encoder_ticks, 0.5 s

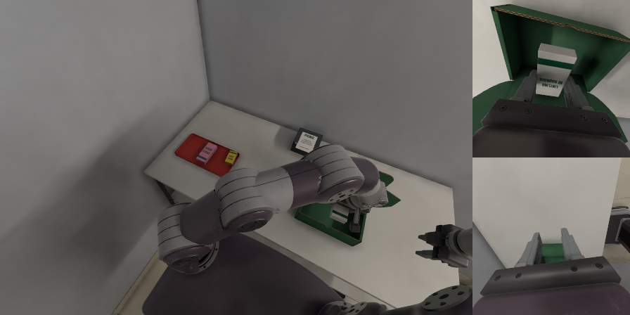R joints 35 17 42 90 19 22 -143, 410 -405 170, 21 0 -98, -98 -1 -21, 40. L joints -47 53 17 70 -23 32 67, 458 -168 121, 28 1 -96, -1 100 1, 54. Torso joints 798. Base. Head 29 54. Camera 6 32 844, 51 28 -81, 48 -88 0
2450,2246,2524,3071,2261,2299,422,40,1514,2651,2240,2841,1783,2412,2805,54,798,0,0,2048,2373,2667

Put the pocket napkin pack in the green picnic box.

2450,2246,2524,3071,2261,2300,422,40,1476,2726,2200,2744,1787,2466,2822,52,798,0,0,2048,2373,2668
